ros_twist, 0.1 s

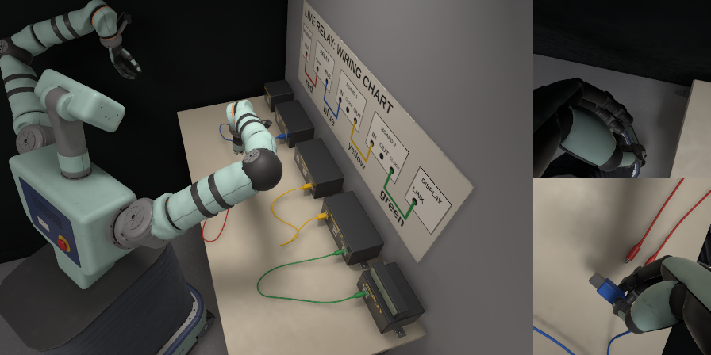R 572 -150 125, 71 37 -60, -64 0 -77, 5, tips 15 48 97, 18 68 106, 3 63 106. L 502 271 271, 27 -59 -76, 28 -71 65, 24, tips 13 -21 105, 18 -58 105, 3 -58 106. Base. Camera -56 -716 926, 51 39 -76, 60 -80 -1

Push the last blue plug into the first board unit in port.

right_twist: {linear: {x: 0.009, y: -0.070, z: -0.002}, angular: {x: 0.01, y: -0.56, z: 0.54}}
right_gripper: {position: 0.000}
right_thumb: {thumb_x: 0.000, thumb_y: 0.000, thumb_z: 0.000}
right_index: {index_x: 0.000, index_y: 0.000, index_z: 0.000}
right_middle: {middle_x: 0.000, middle_y: 0.000, middle_z: 0.000}
left_twist: {linear: {x: 0.000, y: 0.000, z: 0.000}, angular: {x: 0.00, y: 0.00, z: 0.00}}
left_gripper: {position: 0.024}
left_thumb: {thumb_x: 0.000, thumb_y: 0.000, thumb_z: 0.000}
left_index: {index_x: 0.000, index_y: 0.000, index_z: 0.000}
left_middle: {middle_x: 0.000, middle_y: 0.000, middle_z: 0.000}
cmd_vel: {linear: {x: 0.000, y: 0.000}, angular: {z: 0.00}}
